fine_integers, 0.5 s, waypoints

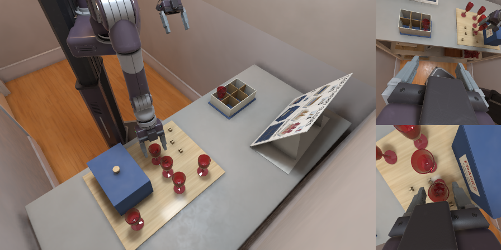R 167 -519 99, 9 -30 -95, -95 -31 1, 68. L 317 9 301, 22 -65 -73, -90 -43 11, 94. Base. Camera 226 -984 845, 9 61 -79, 99 -13 1
16664,-51860,9929,23668,-17208,3757,6775,31704,870,30081,21857,-13144,7695,9400,0,0,0

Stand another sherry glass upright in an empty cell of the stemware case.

16656,-51881,9895,23681,-17219,3723,4389,31698,784,30070,21850,-13146,7701,9400,1,-6,5
